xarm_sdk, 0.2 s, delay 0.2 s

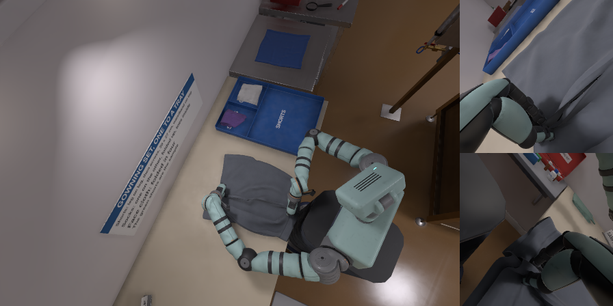R 284 83 15, 0 0 -100, -23 97 0, 0, tips 12 27 105, 18 40 105, 3 40 106. L 633 195 14, 0 0 -100, -36 93 -1, 0, tips 12 -16 104, 16 -26 97, 5 -29 99. Base. Camera 355 331 1213, 29 -27 -92, -82 -57 -10
right.set_servo_cartesian([284.0, 82.6, 15.2, 179.9, 0.0, -166.8])
right.set_gripper_position(1)
right.move_thumb(12.0, 27.1, 104.6)
right.move_index(17.9, 39.8, 104.7)
right.move_middle(3.5, 39.8, 106.0)
left.set_servo_cartesian([633.1, 194.9, 14.3, -179.7, 0.1, -158.7])
left.set_gripper_position(0)
left.move_thumb(11.6, -16.2, 104.4)
left.move_index(15.7, -25.8, 97.5)
left.move_middle(4.6, -29.2, 99.5)
base.move(0.0, 0.0, 0.0)

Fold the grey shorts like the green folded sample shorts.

right.set_servo_cartesian([284.5, 85.6, 34.0, 179.9, -0.1, -166.7])
right.set_gripper_position(0)
right.move_thumb(19.1, 70.2, 78.6)
right.move_index(13.5, 13.3, 86.9)
right.move_middle(5.0, 23.7, 95.9)
left.set_servo_cartesian([636.1, 197.3, 33.9, -179.6, 0.0, -160.2])
left.move_thumb(17.6, -56.1, 86.1)
left.move_index(13.8, -14.9, 88.6)
left.move_middle(5.2, -24.7, 96.5)
base.move(-0.1, 0.0, 0.0)
